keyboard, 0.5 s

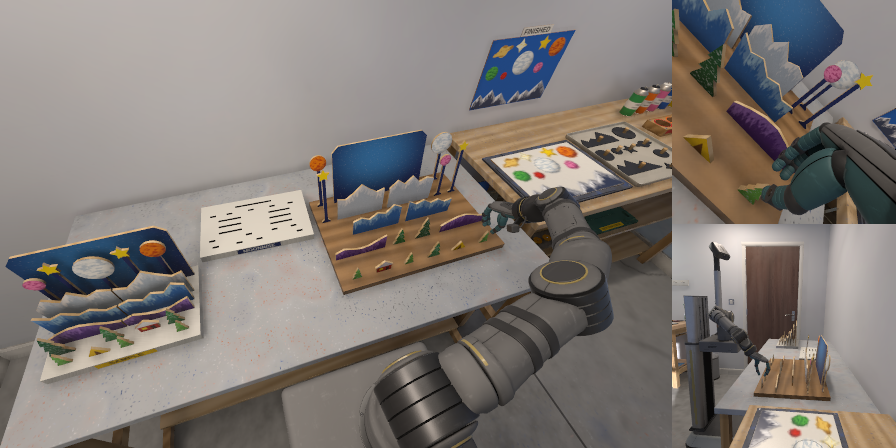R 444 667 575, 0 100 1, -31 -1 95, 17, tips 13 24 105, 17 54 106, 4 54 106. Base. Head -18 49. Camera 760, 0 75 66, 100 0 0

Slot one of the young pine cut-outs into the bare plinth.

> d1 f1 w1 x1 B 1 -1 0.0
